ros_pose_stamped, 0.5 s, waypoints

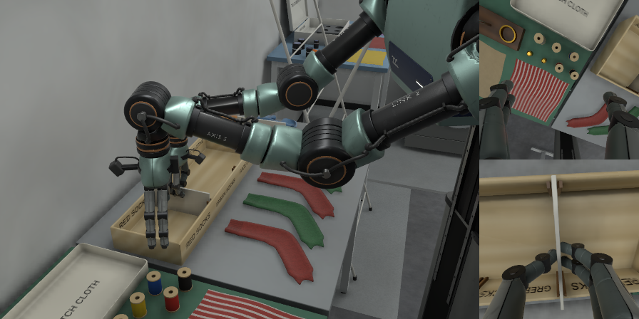R 616 -254 81, 2 4 -100, 40 92 5, 0, tips 0 -9 145, 12 7 146, -12 7 146. L 614 97 252, 0 0 -100, 0 -100 0, 126, tips 0 75 145, 12 -74 147, -12 -74 147. Base. Camera 487 840 800, -3 -87 -50, -100 4 -1
right_pose: {position: {x: 0.6161, y: -0.2536, z: 0.0807}, orientation: {x: 0.204, y: 0.979, z: 0.023, w: 0.007}}
right_gripper: {position: 0.0000}
right_thumb: {thumb_x: 0.0000, thumb_y: -0.0088, thumb_z: 0.1446}
right_index: {index_x: 0.0115, index_y: 0.0071, index_z: 0.1460}
right_middle: {middle_x: -0.0115, middle_y: 0.0072, middle_z: 0.1460}
left_pose: {position: {x: 0.6135, y: 0.0972, z: 0.2523}, orientation: {x: -1.000, y: 0.000, z: 0.001, w: 0.000}}
left_gripper: {position: 0.1261}
left_thumb: {thumb_x: 0.0000, thumb_y: 0.0752, thumb_z: 0.1454}
left_index: {index_x: 0.0115, index_y: -0.0741, index_z: 0.1465}
left_middle: {middle_x: -0.0115, middle_y: -0.0741, middle_z: 0.1465}
base: {forward: 0.0000, left: 0.0000, turn_left: 0.000}

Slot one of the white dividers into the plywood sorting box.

right_pose: {position: {x: 0.6155, y: -0.2534, z: 0.0759}, orientation: {x: 0.205, y: 0.979, z: 0.023, w: 0.007}}
right_thumb: {thumb_x: 0.0000, thumb_y: -0.0029, thumb_z: 0.1426}
right_index: {index_x: 0.0115, index_y: 0.0020, index_z: 0.1439}
right_middle: {middle_x: -0.0115, middle_y: 0.0021, middle_z: 0.1439}
left_pose: {position: {x: 0.6132, y: 0.0972, z: 0.2526}, orientation: {x: -1.000, y: 0.000, z: 0.001, w: 0.000}}
